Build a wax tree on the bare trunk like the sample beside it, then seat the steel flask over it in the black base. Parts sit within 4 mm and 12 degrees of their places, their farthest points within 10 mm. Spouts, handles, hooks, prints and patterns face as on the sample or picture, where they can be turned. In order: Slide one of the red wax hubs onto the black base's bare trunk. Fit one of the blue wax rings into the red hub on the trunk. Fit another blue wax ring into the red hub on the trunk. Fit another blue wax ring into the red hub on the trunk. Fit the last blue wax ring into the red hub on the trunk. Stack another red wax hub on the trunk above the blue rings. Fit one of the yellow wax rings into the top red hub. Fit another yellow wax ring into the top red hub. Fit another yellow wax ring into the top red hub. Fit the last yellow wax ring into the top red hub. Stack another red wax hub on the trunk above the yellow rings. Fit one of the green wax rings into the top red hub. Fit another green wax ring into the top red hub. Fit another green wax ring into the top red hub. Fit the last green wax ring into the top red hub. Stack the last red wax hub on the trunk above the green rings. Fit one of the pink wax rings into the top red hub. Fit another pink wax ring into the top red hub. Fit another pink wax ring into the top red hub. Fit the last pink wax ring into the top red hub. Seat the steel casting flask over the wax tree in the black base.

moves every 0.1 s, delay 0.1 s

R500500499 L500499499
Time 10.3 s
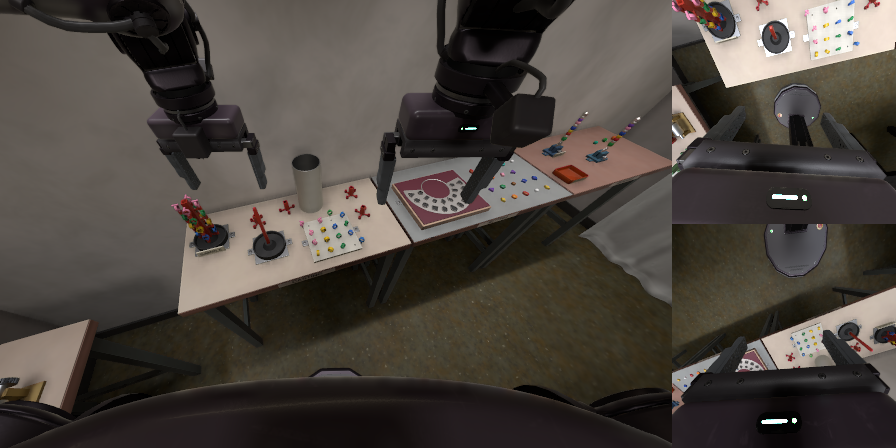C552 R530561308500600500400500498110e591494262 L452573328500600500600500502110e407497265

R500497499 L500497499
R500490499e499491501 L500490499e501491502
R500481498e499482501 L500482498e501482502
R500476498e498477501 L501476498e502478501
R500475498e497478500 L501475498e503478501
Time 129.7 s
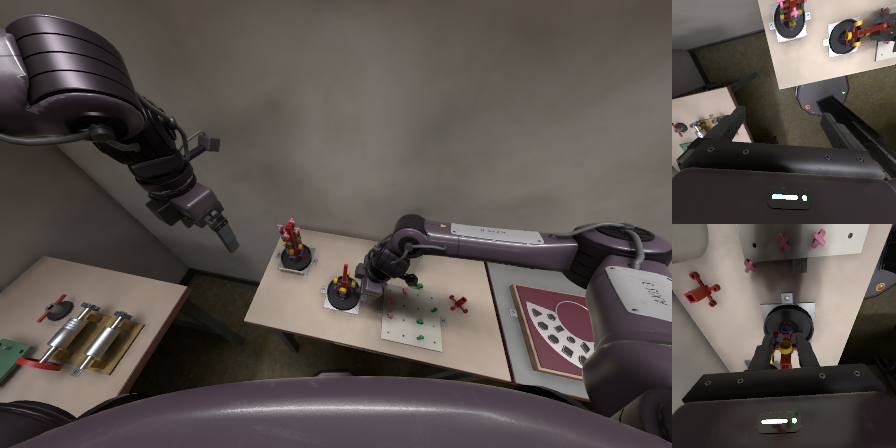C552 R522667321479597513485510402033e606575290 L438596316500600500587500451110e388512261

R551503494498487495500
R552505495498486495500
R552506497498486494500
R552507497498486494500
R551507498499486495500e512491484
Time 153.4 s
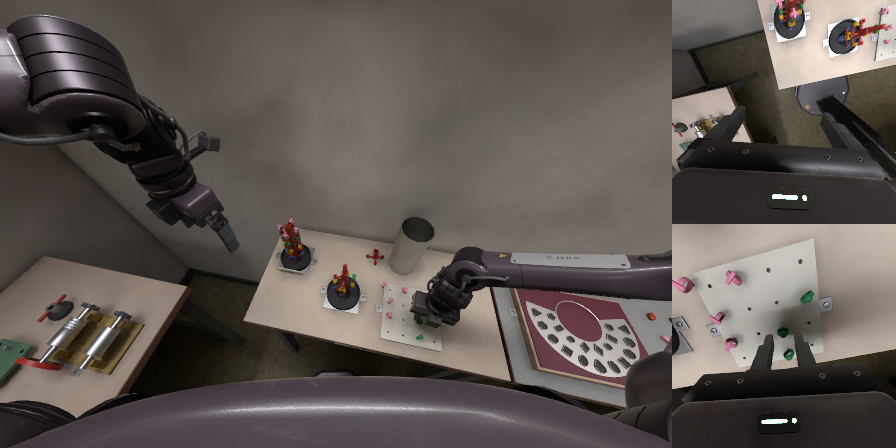C552 R564681300500600500595500468029e618566277 L438595316500600500587500451110e388511261

hold
hold
hold
hold
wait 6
R499504499
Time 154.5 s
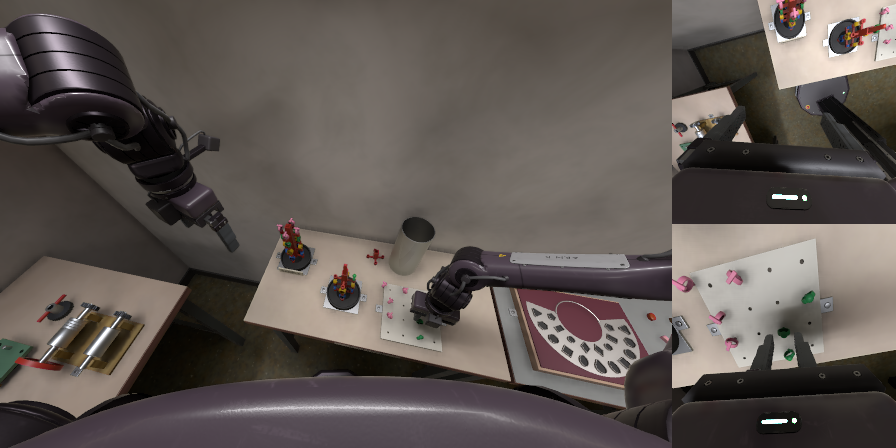C552 R564681300500600500595500468029e618566278 L438595316500600500587500451110e388511261

R500508500501501500500
R500512500501502500500
R500515500500502500500
R500514499
R500510499
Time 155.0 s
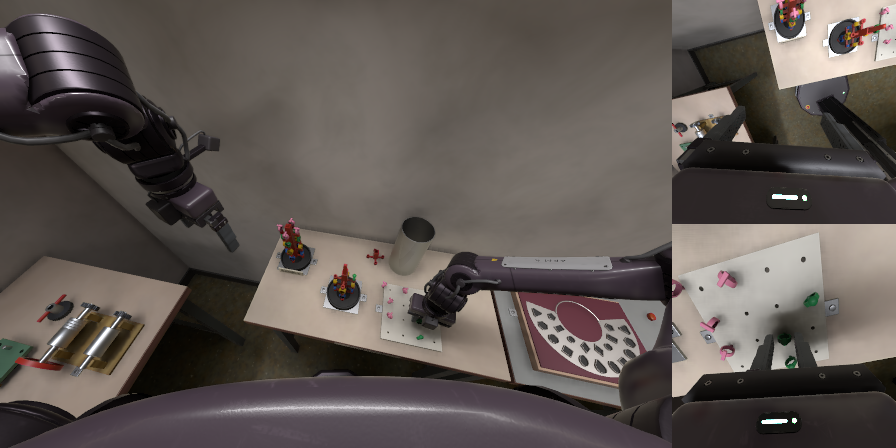C552 R564688300500600500594500465029e616569280 L438595316500600500587500451110e388511261

R501505499
R500501499
hold
R499499499500500500492
hold
hold
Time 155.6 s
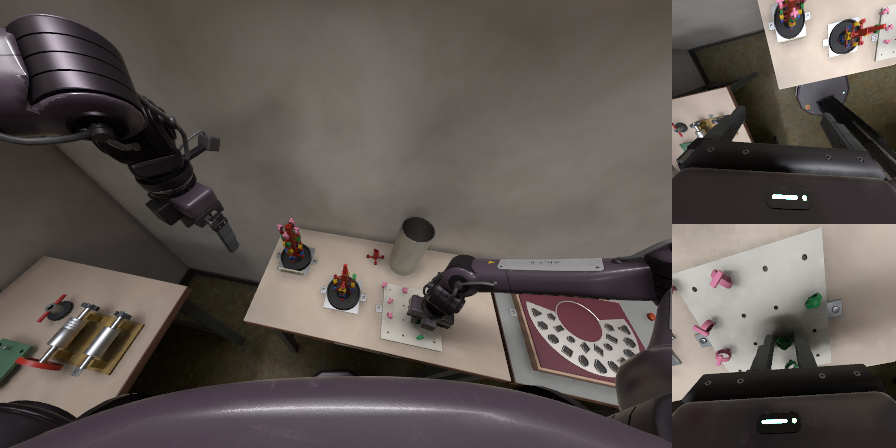C552 R564690300500600500594500465029e616570280 L438595316500600500587500451110e388511261

hold
hold
hold
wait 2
R501493500
R500486501501501501500
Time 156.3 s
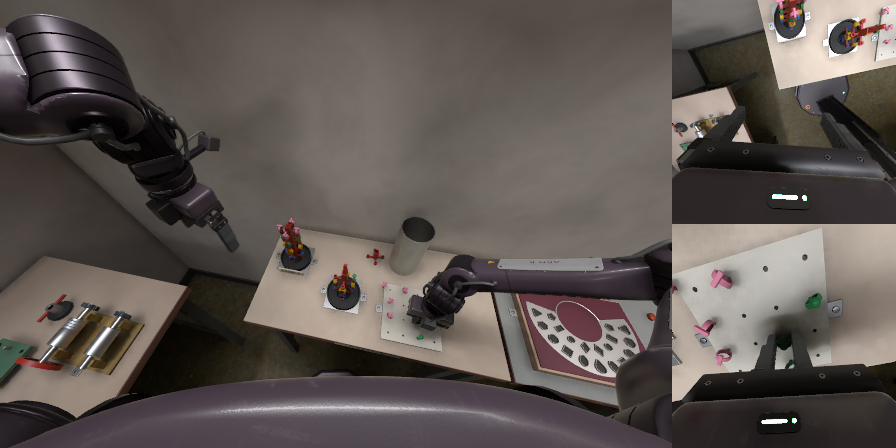C552 R564688301500600500594500465021e616569279 L438595316500600500587500451110e388511261

R496480503
R491477506500499500500
R480475515
R470474523500498499500
R465475528500498499500e475491533
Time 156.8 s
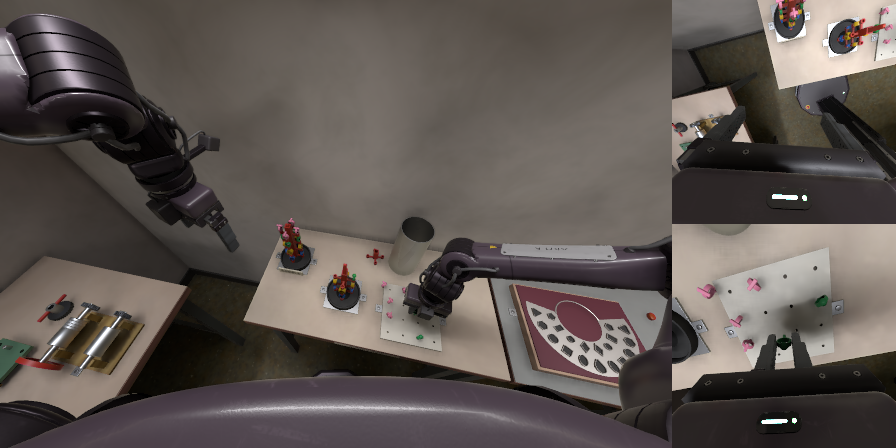C552 R553675309500600501594500467021e613566284 L438595316500600500587500451110e388511262

R463476530500498500500
R463477530500497500500
R464477528500497500500
R463477527501497500500
R461476525501497500500
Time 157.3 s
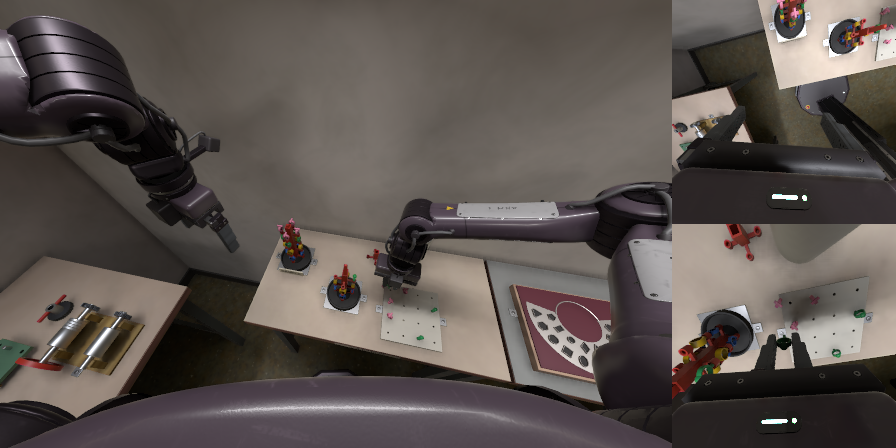C552 R533662325500600501596500472021e597562299 L438596316500600500587500451110e388512261

R458477521500497500500
R456479517500496500500
R456484511500496500500
R460490504500497500500e463494513
R471496499500497500500e473498508
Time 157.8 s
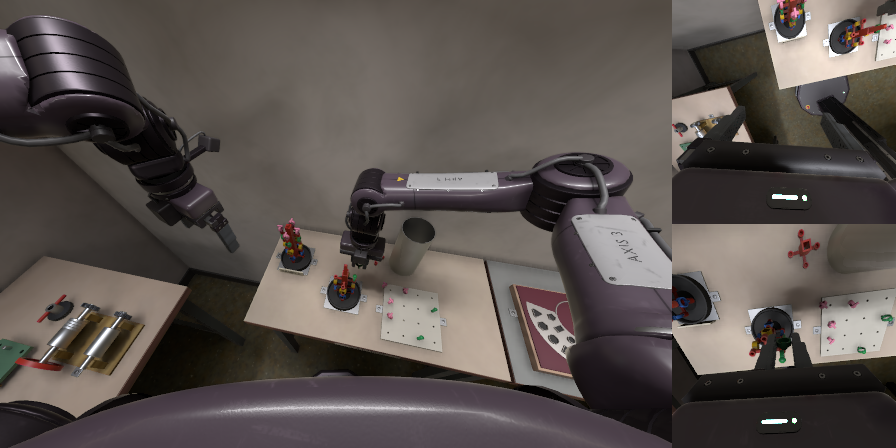C552 R512654332500600500597500478021e577559309 L438596316500600500587500451110e389512261

R484501497e484503504
R494502497500499501500e493504502
Re499499500
hold
hold
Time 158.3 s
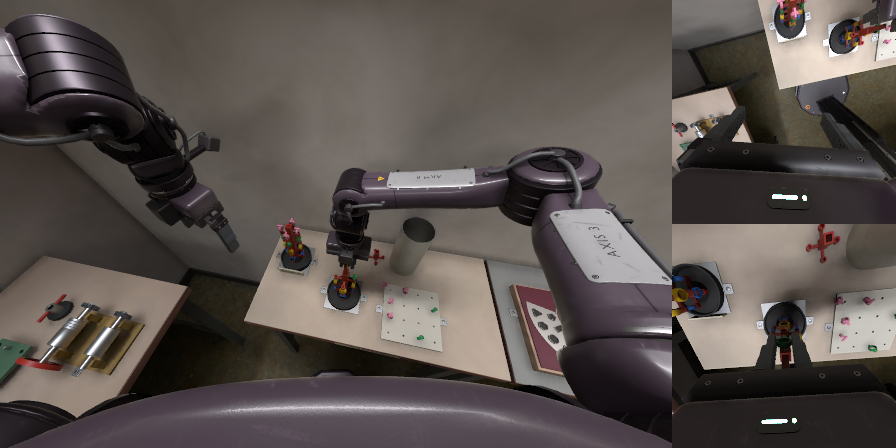C552 R507655331500600500598501480021e573559310 L438596316500600500587500451110e388512261

hold
hold
hold
hold
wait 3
R502499499
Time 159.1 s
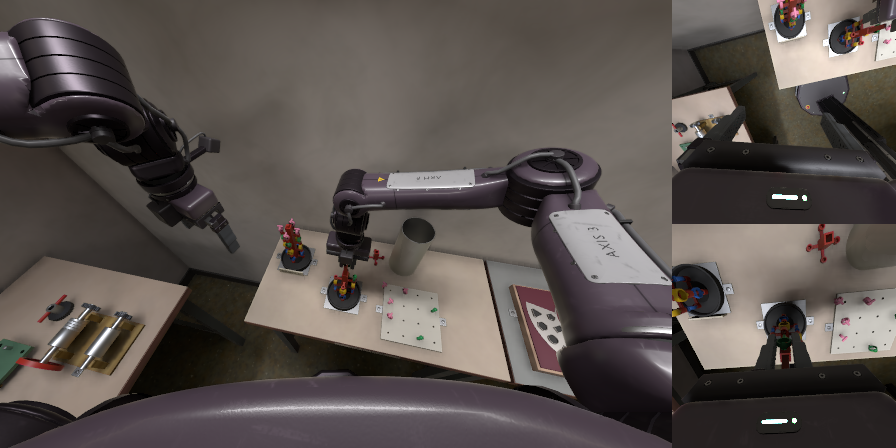C552 R507655331500600500598501480021e573559310 L438596316500600500587500451110e388512261

hold
R502500499
hold
hold
R501501499502500500500
R500504499504499500500
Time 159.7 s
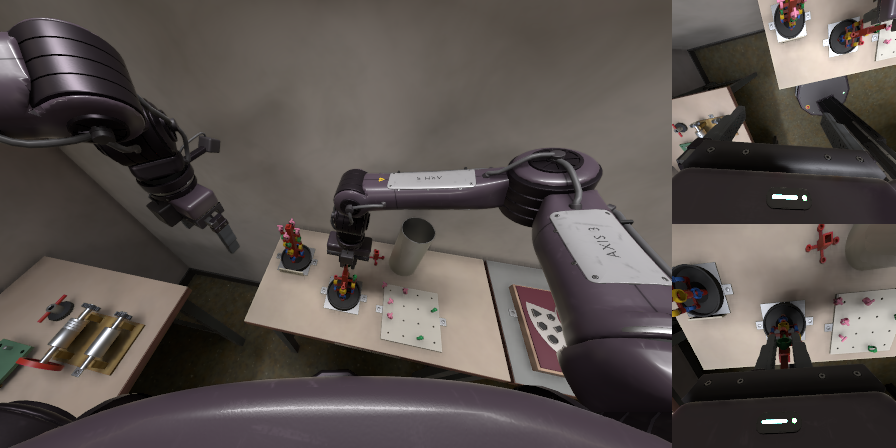C552 R508656331500600502598501480021e574559310 L438596316500600500587500451110e388512261

R500506498504499501500
R500506498503500501500
R501506499502500500500
R501506499
R501505499
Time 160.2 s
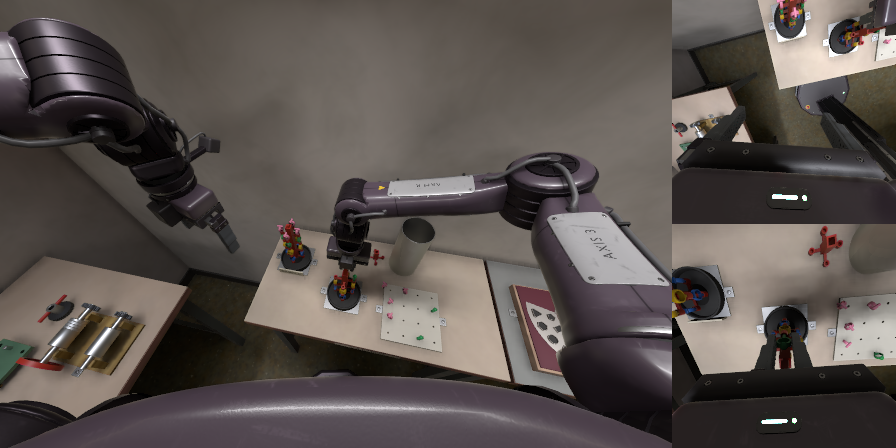C552 R507659331499600506598502481021e574561310 L438596316500600500587500451110e388512261

R501504499
hold
R501500499
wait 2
R501499499500500501512
hold
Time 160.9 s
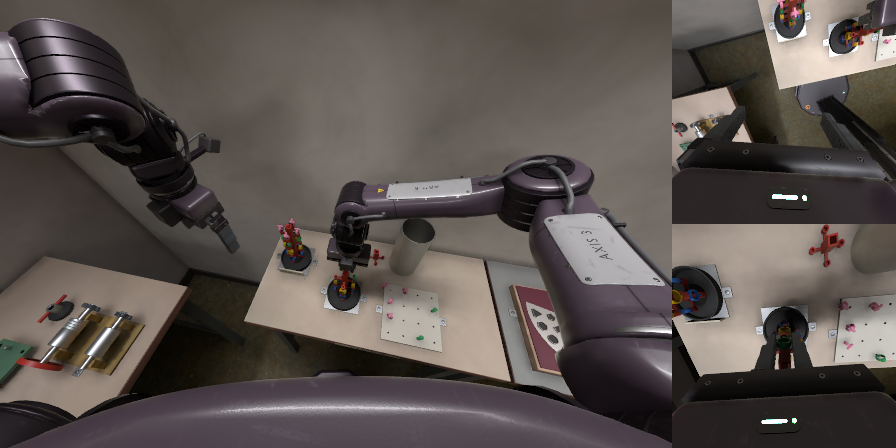C552 R508660331499600506598502481021e574562310 L438596316500600500587500451110e388512261

hold
hold
hold
hold
hold
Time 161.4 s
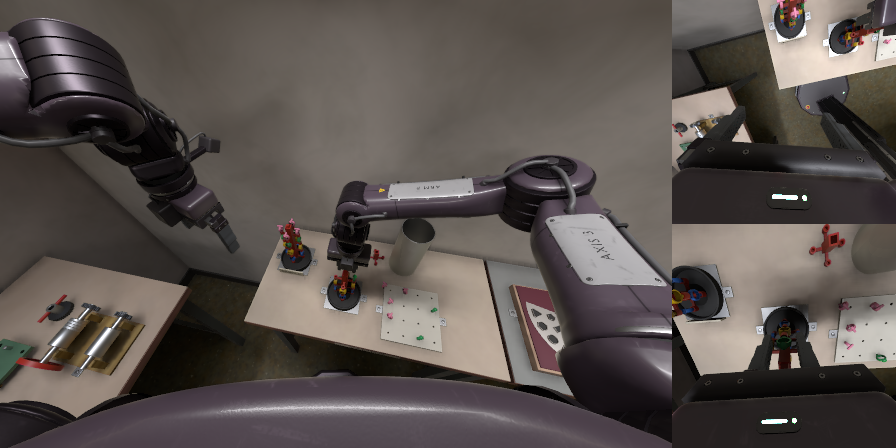C552 R508660331498600506598503481033e574562310 L438596316500600500587500451110e388512261

hold
R502492500500500499500
R503484501
R509478500501499498500
R517476498501498498500
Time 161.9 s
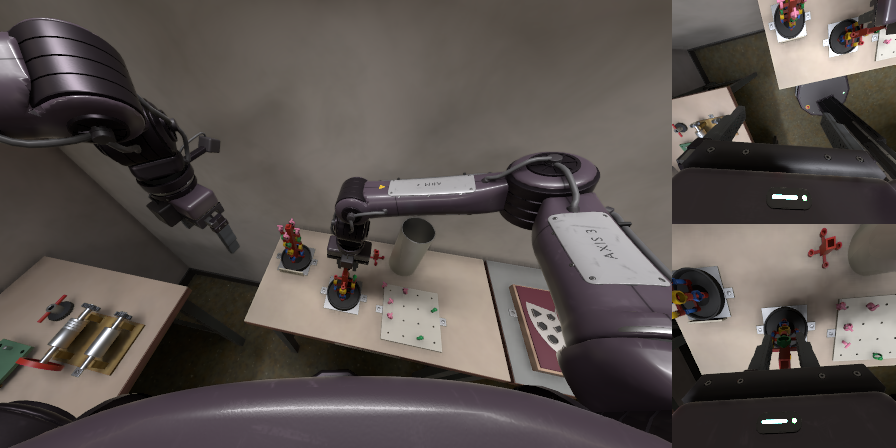C552 R508656332500600506598502481033e575558309 L438596316500600500587500451110e388512261

R527484490501497498500e518480494 Le502500503
R536495482500496497496e522482492
R542507475499494496500e528493489
R544516470498494496500e529504487
R543521466498494496500e527508487
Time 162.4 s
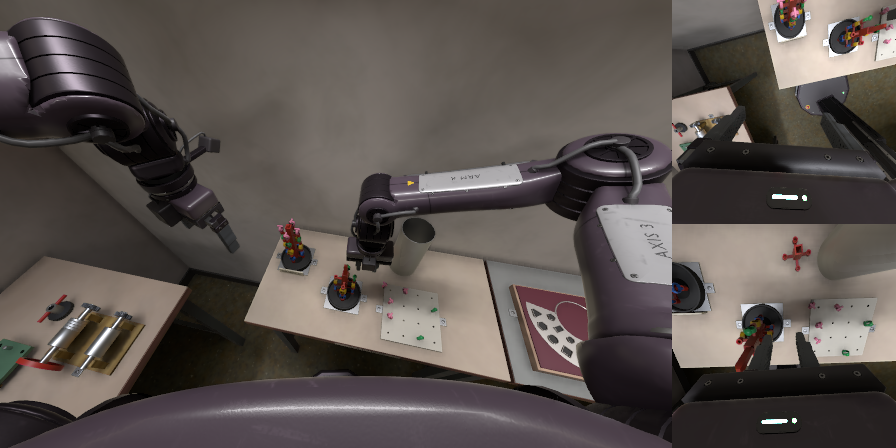C552 R526653324505600507599496489033e589553304 L438596316500600500587500451110e388512261

R540523464498493496500e524507487
R538524463497493495500e520509489
R537526462497493495500
R535526463498493495500
R535527463498492494500e515519487
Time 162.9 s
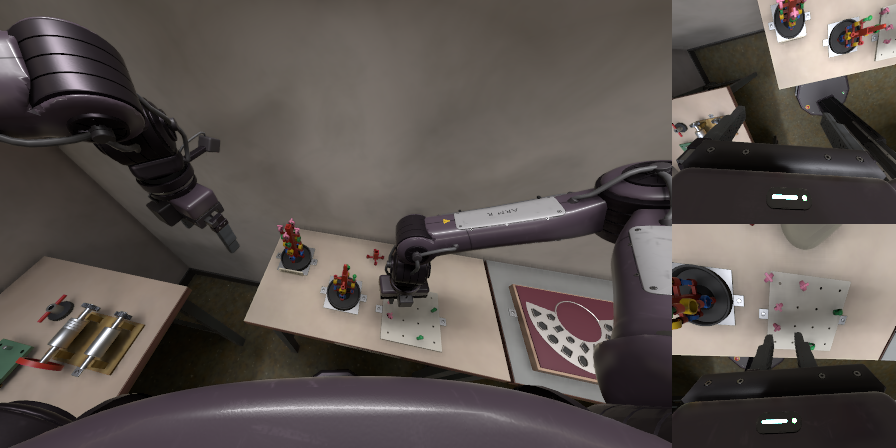C552 R549668302514599503599486504029e601558297 L438596316500600500587500451110e388512261

R532528466498492495500e518524483
R528527471499493496500e519527479
R520521480500495496500e512522485
R511514489e506514491
R504507496e502506496
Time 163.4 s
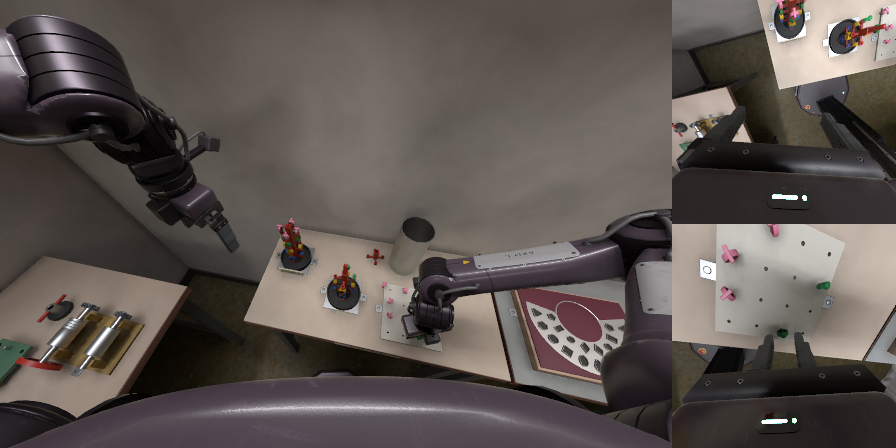C552 R562680289521598503597479515029e608570289 L438596316500600500587500451110e388512261

Re500502499
R500500499
hold
hold
hold
hold
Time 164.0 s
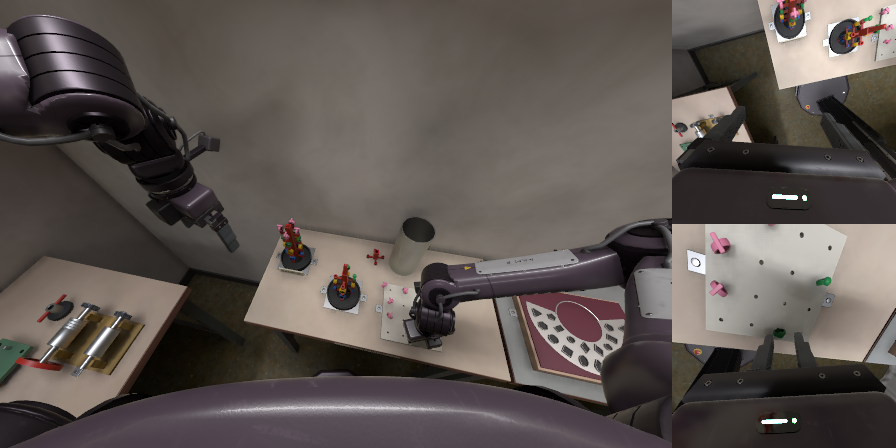C552 R562681289521598503597479514029e609570288 L438596316500600500587500451110e388512261

hold
hold
hold
R499499499
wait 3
R499504500
R499508500500502500500
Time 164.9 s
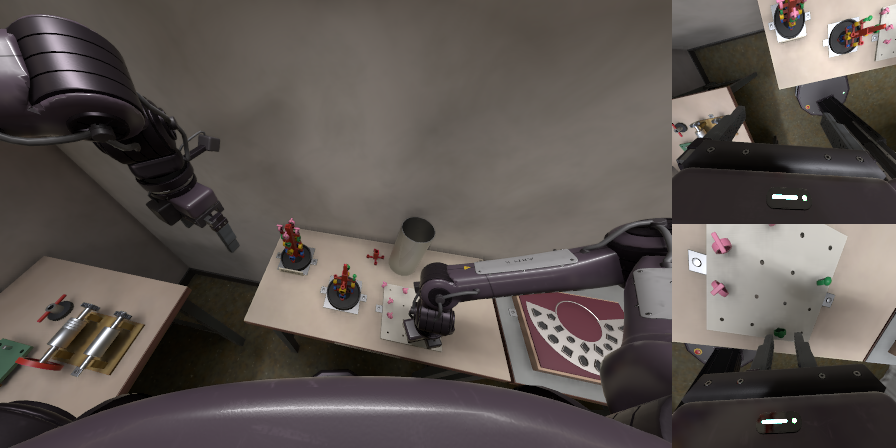C552 R562681289521598503597479514029e608571289 L438596316500600500587500451110e388512261

R500512499
R500515499500502500500
R500514499
R500510499
R500505499
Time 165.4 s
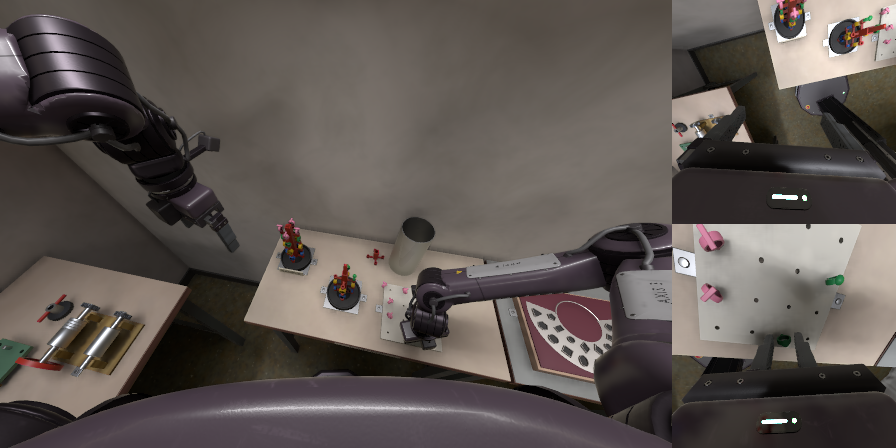C552 R562689289521598502597479512029e606575289 L438596316500600500587500451110e388512261

hold
hold
R500500499500500500491
hold
hold
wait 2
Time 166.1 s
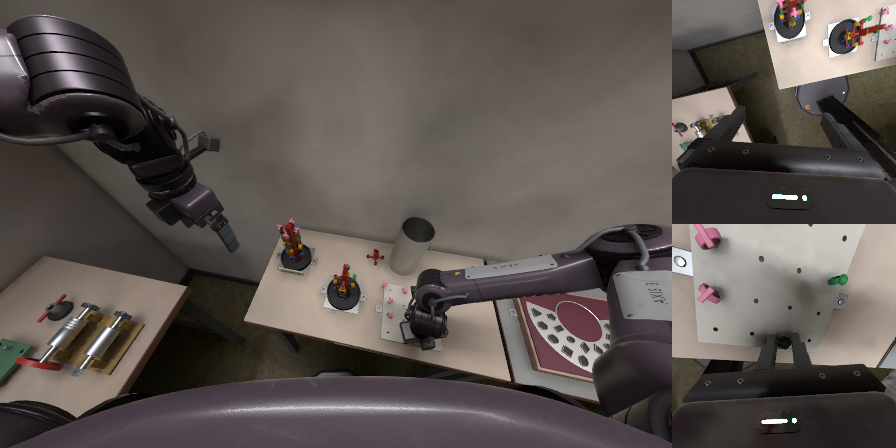C552 R562689289521598502597479512021e606575289 L438596316500600500587500451110e388512261

hold
R500492499
R500485499
R499482499501498501500
R495480499502496501500
R483474500503491500500
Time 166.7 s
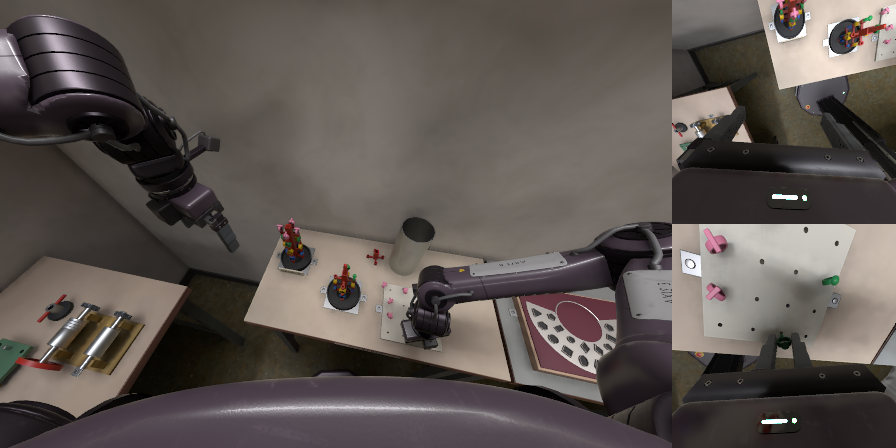C552 R561683289520598504597480514021e609571288 L438596316500600500587500451110e388512261

R470470500505486500500
R459471502505482501500e469495528
R451475503504480501500e457495534
R447478504503480501500e445488537
R447481505501480501500e436474534
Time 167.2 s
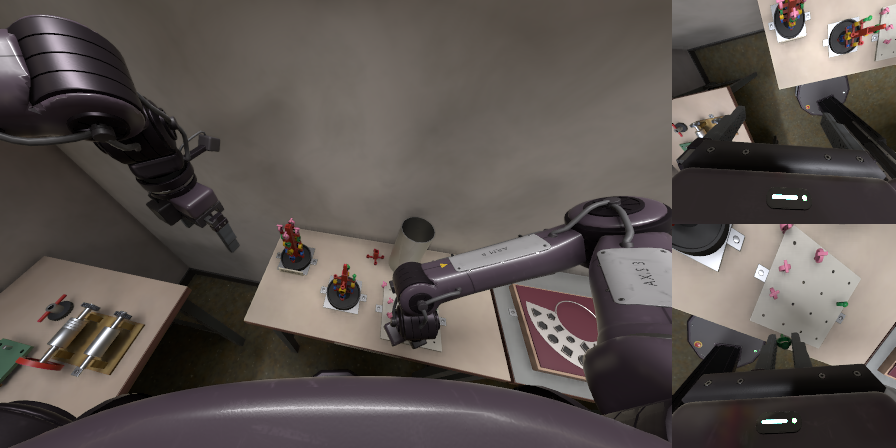C552 R541668290515597517589479541021e589568304 L438596316500600500587500451110e388512261

R448482508500479500500e435466526
R448483511499478499500e444470518
R450483514497478498500e451472509
R453483519497477497500e459473503
R456483526497476497500
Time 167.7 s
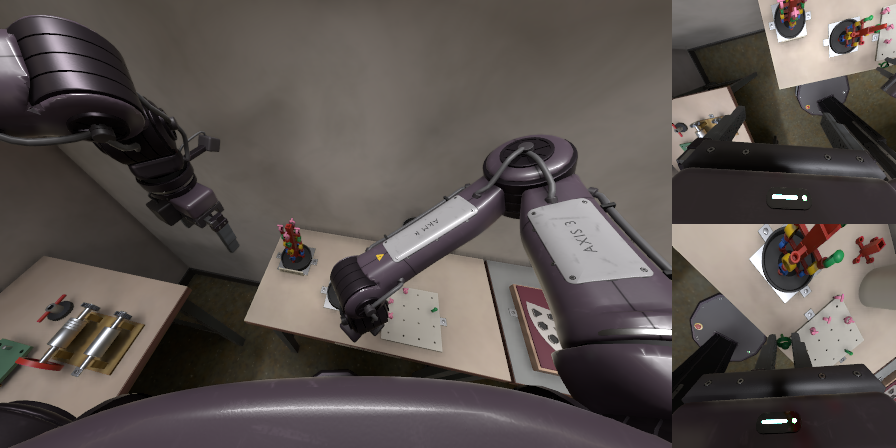C552 R512658297510598520565479573021e559551312 L438596316500600500587500451110e389512261

R461483532497477497500
R471484538498479497500
R483488541499480498500
R496494540500484499500e509498501
R506500535501489501500e514501501
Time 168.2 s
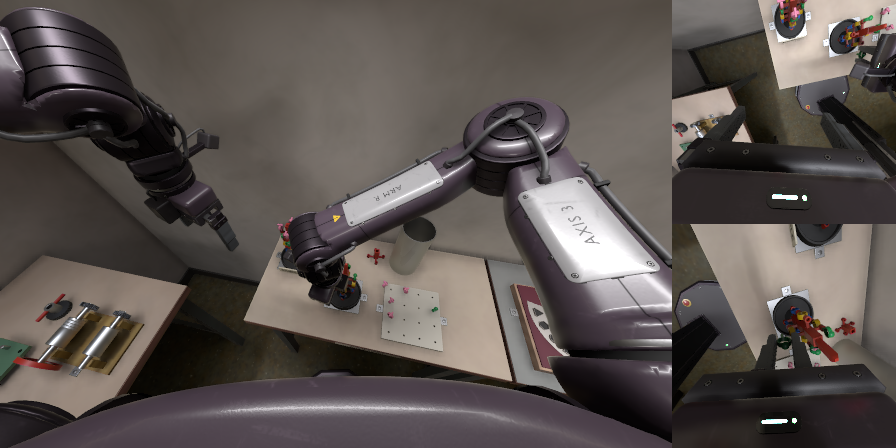C552 R496651319507598519526479594021e555545311 L438596316500600500587500451110e389511261

R510506523501493501500e512501500
R509508510500496501500e508504500
R504505502500498501500e505505501
hold
R501500499
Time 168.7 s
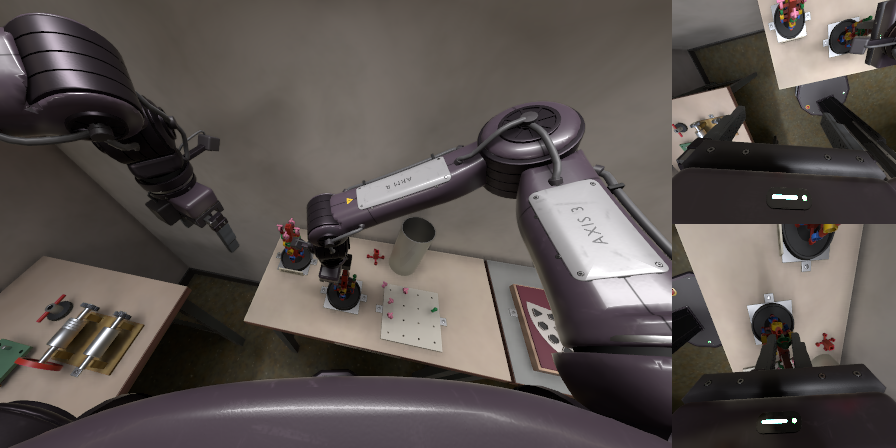C552 R499654326504598520519480596021e558547312 L438596316500600500587500451110e388512261

hold
hold
hold
R502499499
R502499498
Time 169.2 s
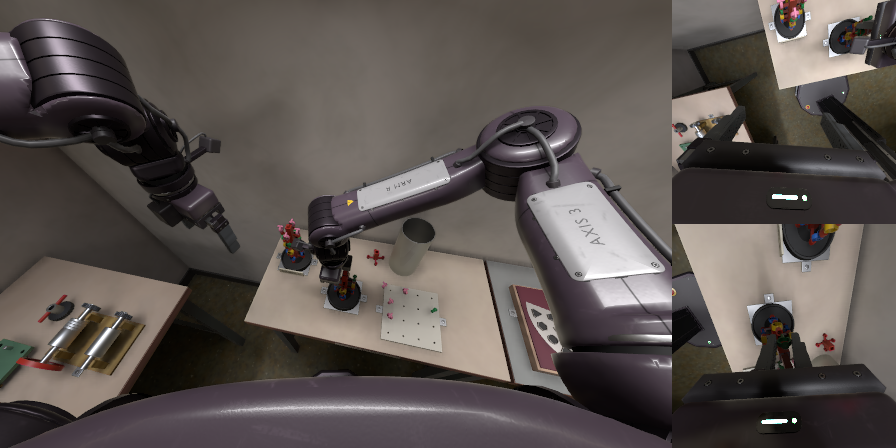C552 R499654326504598520520479596021e559547312 L438596316500600500587500451110e389512261

R502499498
hold
hold
R501499499
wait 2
R501502499499500500500
R500505499498499500500
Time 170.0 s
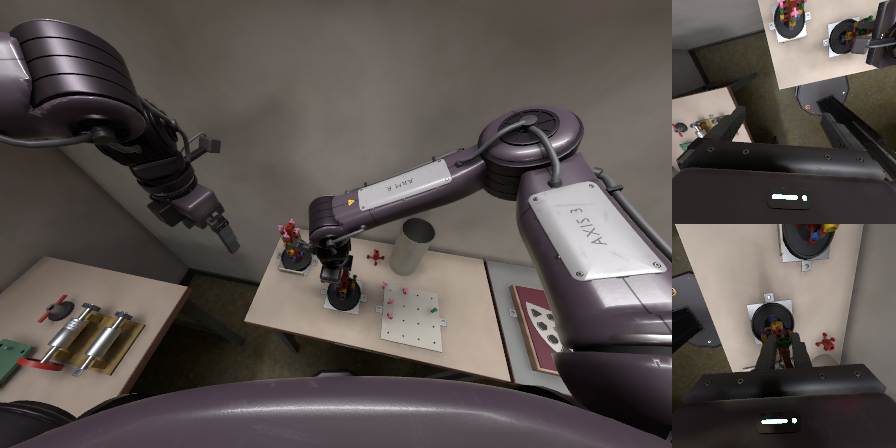C552 R499655326504598519519481596021e559547312 L438596316500600500587500451110e389512261

R500506499497499500500
R500506499
R501506499499500501500
R501505499
R501504499500500500500
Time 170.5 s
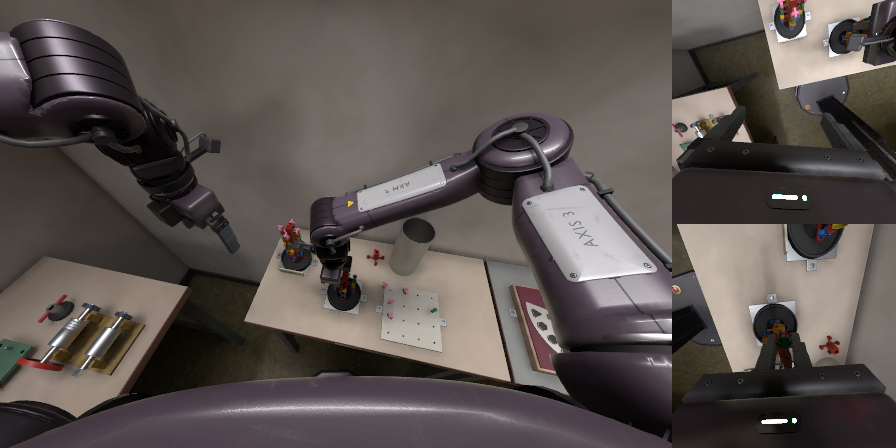C552 R499658326503599516519483597021e559549312 L438596316500600500587500451110e389512261

R501504499
hold
hold
hold
hold
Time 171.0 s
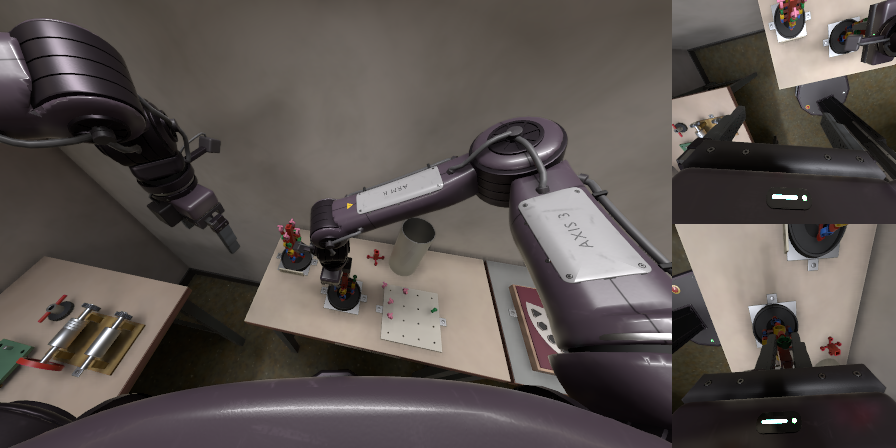C552 R499659326504599516519483597021e558550312 L438596316500600500587500451110e389512261

hold
hold
hold
hold
hold
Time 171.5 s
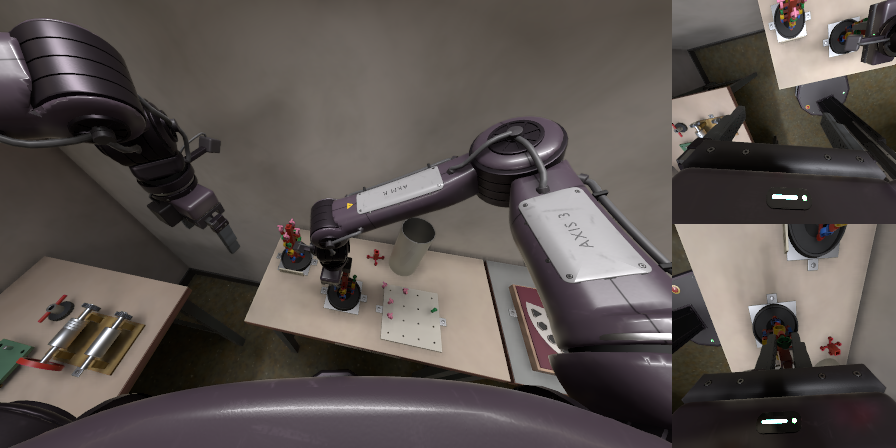C552 R499659326504599516519483597021e558550312 L438596316500600500587500451110e389512261

hold
hold
hold
hold
hold
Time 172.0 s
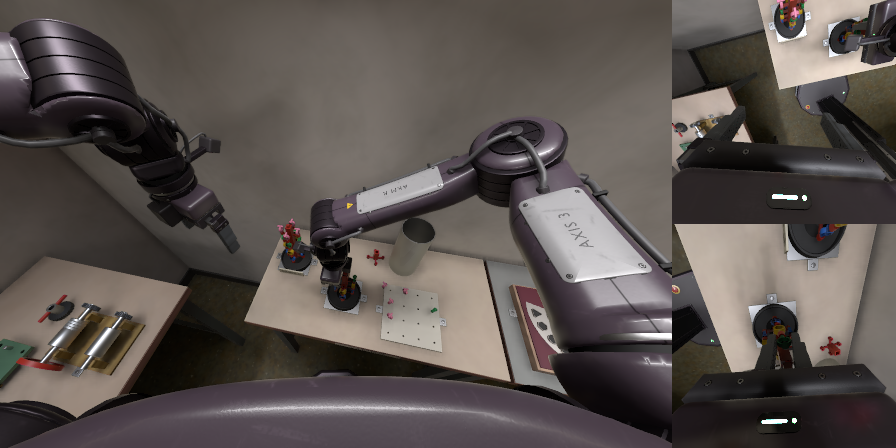C552 R499659326504599516519483597021e558550312 L438596316500600500587500451110e389512261

R501500498500500500512
hold
hold
R501499499
hold
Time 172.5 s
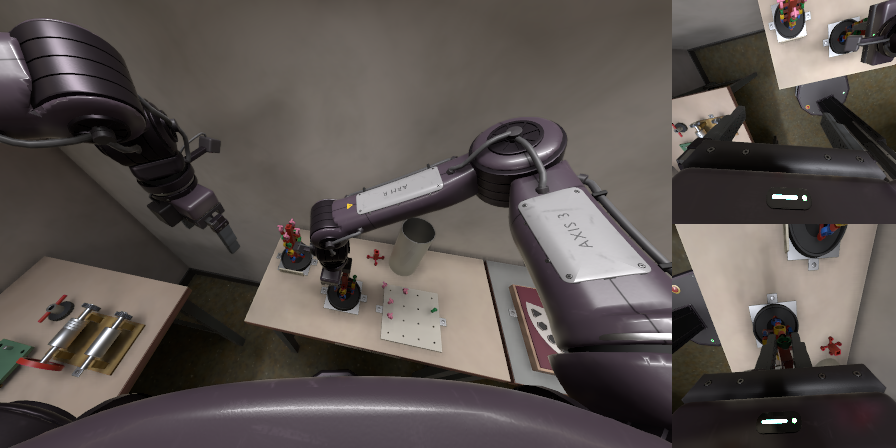C552 R499660326504599516519483597029e558550312 L438596316500600500587500451110e389512261

hold
hold
hold
R500492500
R499483500
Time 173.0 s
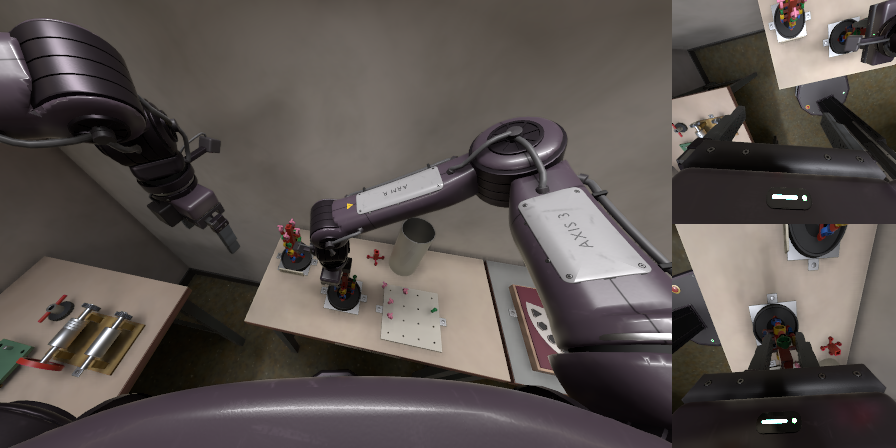C552 R499658326504599516519483597033e558549312 L438596316500600500587500451110e389512261

R498470499500501500500
R499460498500503500500
R506459497499506500500
R514466494498508501496
R523477491498511501500
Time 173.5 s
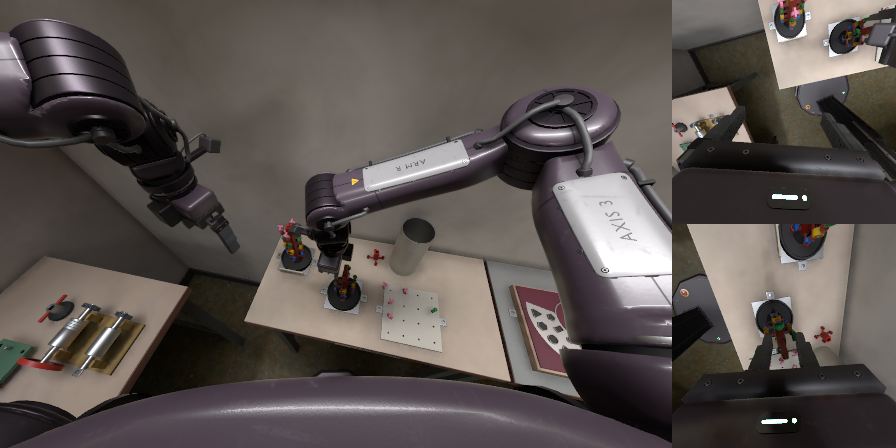C552 R502638325504599514529485595033e564539310 L438596316500600500587500451110e389512261

R532489490498514501500e526488492
R541503489498516501500e532494491
R546514487498517502500
R548522487498517502500
R548526489498516502500
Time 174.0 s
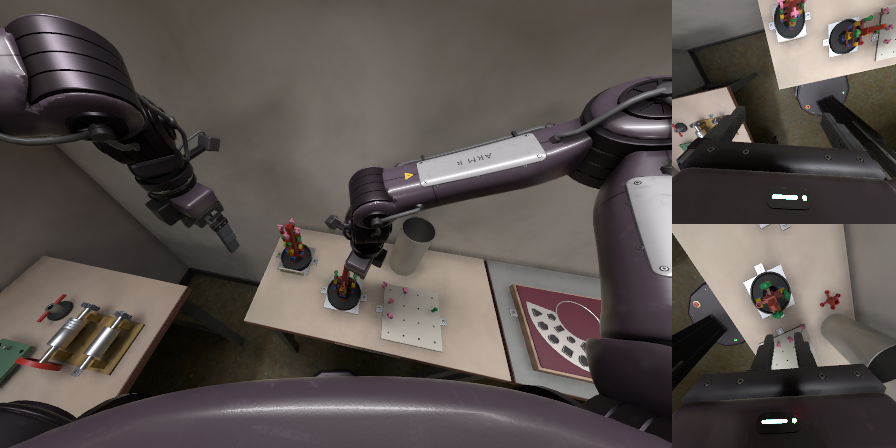C552 R522642319505599510554489583029e584539305 L438596316500600500587500451110e388512261

R546528489498515502500
R545529490498515502500
R544530491499515502500
R543531491499514502500
R543531491499514502500e535527472
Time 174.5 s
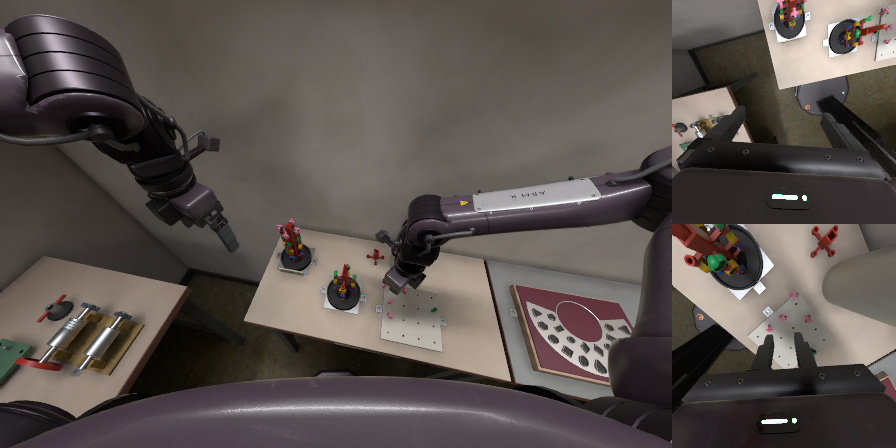C552 R547658315503600505576494565029e605549294 L438596316500600500587500451110e388512261

R544530492499514502500e534527467
R544530492498514502500e530524466
R543530492498514502500
R541528492499513501500
R534525493499511501500e512512479
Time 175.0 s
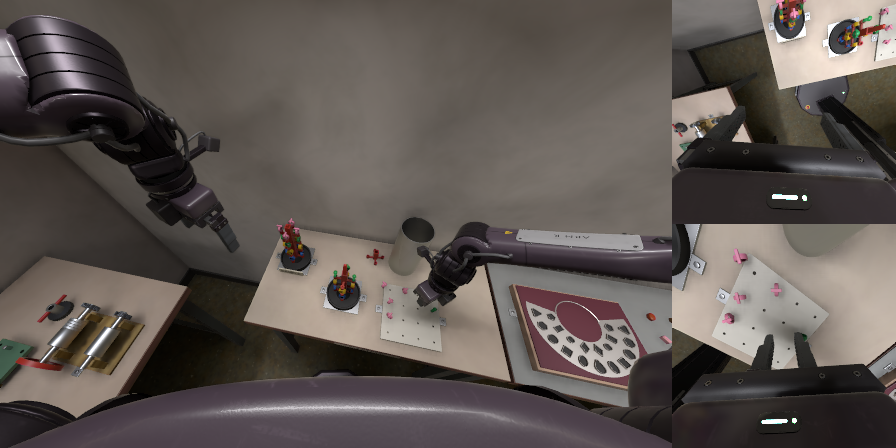C552 R570676311500600501591499543029e619561277 L438596316500600500587500451110e388512261

R523519495499507500500e507513486
R514513496499504500500e502507495
hold
R500500500
R499499499
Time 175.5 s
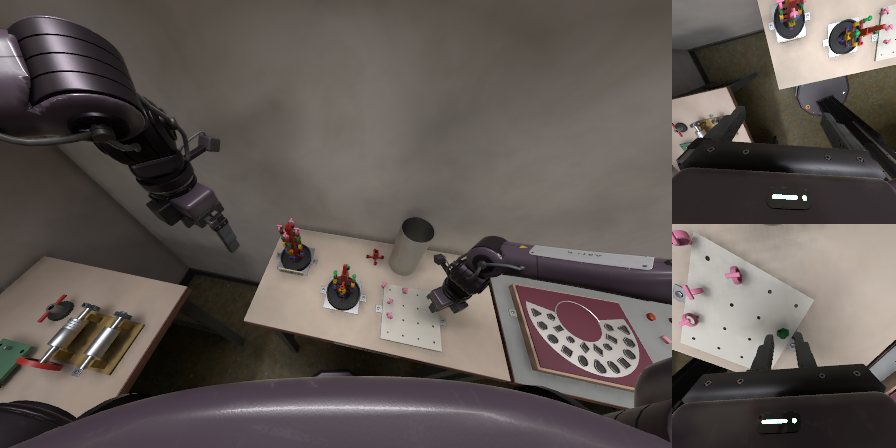C552 R577682310500600500593500536029e621564272 L438596316500600500587500451110e388512261

hold
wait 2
R499499500
R498499500
hold
hold
